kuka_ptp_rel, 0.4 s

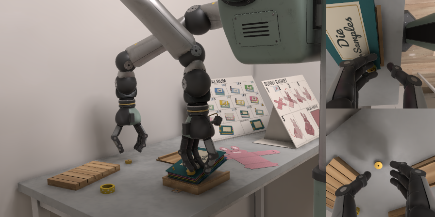R joints 86 -2 -127 50 -58 19 -93, 623 -50 61, -1 0 -100, -46 -89 0, 44, tips 0 -32 145, 23 30 147, 0 30 146, -23 30 146. L joints 102 -7 -138 129 -40 -18 -160, 258 35 73, -1 -2 -100, -98 20 0, 30, tips 0 24 145, 23 -17 143, 0 -24 147, -23 -13 141. Torso joints 825. Base. Camera -289 830 376, 64 -75 -14, -77 -64 -4

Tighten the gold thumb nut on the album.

R: PTP_REL {A1 0.57, A2 0.46, A3 0.50, A4 1.43, A5 -0.28, A6 -0.66, A7 0.56}
R: GRIP(44.3)
L: PTP_REL {A1 -7.44, A2 7.91, A3 8.06, A4 -0.05, A5 -12.30, A6 -2.31, A7 40.80}
L: GRIP(33.7)
L: SET_index({index_x 0.0, index_y -4.7, index_z 1.3})
L: SET_middle({middle_x 0.0, middle_y -0.2, middle_z 0.6})
L: SET_ring({ring_x 0.0, ring_y -8.2, ring_z 1.0})
SET_torso({t1 -2.4})
SET_base({forward 0.5, left -0.6, turn_left -0.06})
